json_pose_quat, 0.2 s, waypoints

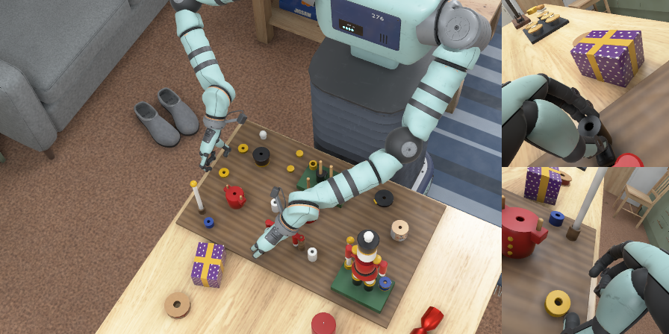R 458 -283 49, 9 32 -94, 97 -26 1, 32, tips 13 9 91, 13 69 91, 5 37 62. L 624 -55 44, -5 -37 -93, -99 14 0, 18, tips 13 -23 104, 20 -52 105, 6 -54 105. Base. Camera 1242 452 1755, -41 -32 -85, -50 86 -9
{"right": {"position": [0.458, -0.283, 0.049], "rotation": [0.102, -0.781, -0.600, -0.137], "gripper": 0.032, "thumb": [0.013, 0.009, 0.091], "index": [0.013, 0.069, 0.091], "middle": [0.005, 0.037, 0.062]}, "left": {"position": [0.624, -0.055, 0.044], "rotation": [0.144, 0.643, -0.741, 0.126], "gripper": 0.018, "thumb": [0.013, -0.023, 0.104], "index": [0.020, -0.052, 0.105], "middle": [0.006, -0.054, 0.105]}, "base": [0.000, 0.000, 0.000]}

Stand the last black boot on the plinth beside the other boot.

{"right": {"position": [0.458, -0.284, 0.049], "gripper": 0.031, "middle": [0.006, 0.036, 0.063]}, "left": {"position": [0.624, -0.055, 0.058], "gripper": 0.003, "thumb": [0.013, -0.034, 0.102], "index": [0.019, -0.046, 0.103], "middle": [0.006, -0.049, 0.103]}}
